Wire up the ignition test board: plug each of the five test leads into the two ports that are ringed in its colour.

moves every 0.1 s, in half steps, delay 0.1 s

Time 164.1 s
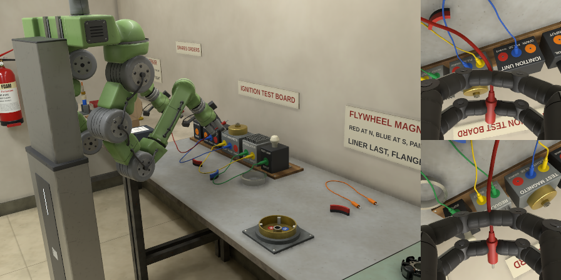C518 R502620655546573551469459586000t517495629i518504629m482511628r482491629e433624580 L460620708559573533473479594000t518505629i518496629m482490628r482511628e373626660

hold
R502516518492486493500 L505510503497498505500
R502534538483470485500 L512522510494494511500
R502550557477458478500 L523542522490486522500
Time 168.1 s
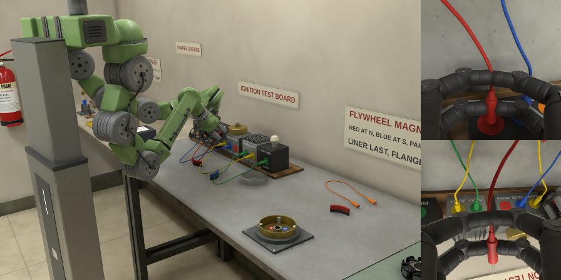C518 R502632669541575552434484574000t517495629i518504629m482511628r482491629e437625585 L489659733485596525449471581000t518505629i518496629m482490628r482511628e430604686

L519498514500500500500
L502500502500500500500
hold
Lt501477478m500534468
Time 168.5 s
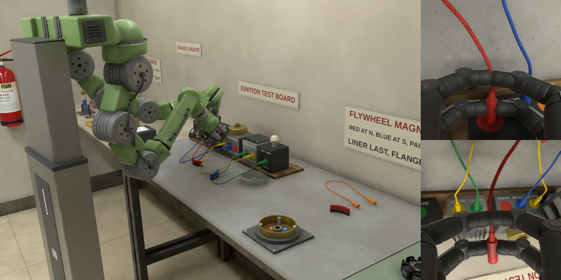C518 R502632668541575552435484574000t517495629i518504629m482511628r482491629e437625585 L490659733485596525449471581000t518505629i518496629m482491628r482511628e430604686

Lm500534469
hold
L505500503
hold
L500500500500500500500
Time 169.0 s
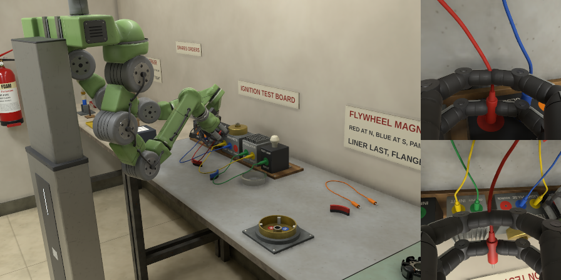C518 R503632669540575552435484574000t517495629i518504629m482511628r482491629e437625585 L490659733485596525449471581000t519504629i518496629m482491628r482511628e430604686

hold
hold
hold
L498498498500500500500
